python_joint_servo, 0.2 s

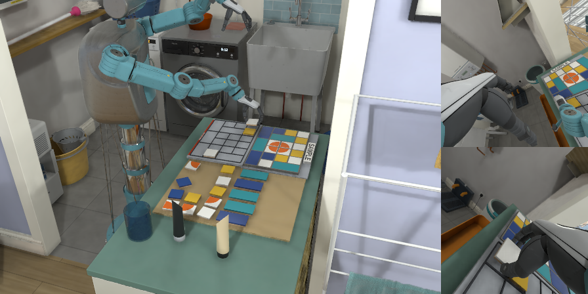R joints 64 -7 -73 38 16 -65 72, 625 -29 66, 7 -6 -100, 96 -27 9, 48, tips 15 15 124, 21 79 125, 4 79 126. L joints 103 9 -54 72 55 -108 49, 538 62 497, 0 0 -100, -100 0 0, 96, tips 15 12 123, 21 -106 124, 4 -106 125. Torso joints 496. Base. Camera 550 -1942 1084, -4 85 -52, 100 4 -1
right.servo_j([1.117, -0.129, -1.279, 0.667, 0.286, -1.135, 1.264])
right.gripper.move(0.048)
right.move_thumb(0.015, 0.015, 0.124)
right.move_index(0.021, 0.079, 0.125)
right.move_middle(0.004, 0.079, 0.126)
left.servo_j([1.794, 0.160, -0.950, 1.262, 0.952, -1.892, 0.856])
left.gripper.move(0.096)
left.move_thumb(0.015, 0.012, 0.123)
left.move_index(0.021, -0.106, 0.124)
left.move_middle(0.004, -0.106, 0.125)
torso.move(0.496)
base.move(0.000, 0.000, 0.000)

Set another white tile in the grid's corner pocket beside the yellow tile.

right.servo_j([1.124, -0.133, -1.317, 0.646, 0.314, -1.113, 1.283])
right.gripper.move(0.034)
right.move_thumb(0.015, 0.031, 0.122)
right.move_index(0.020, 0.069, 0.124)
right.move_middle(0.004, 0.072, 0.124)
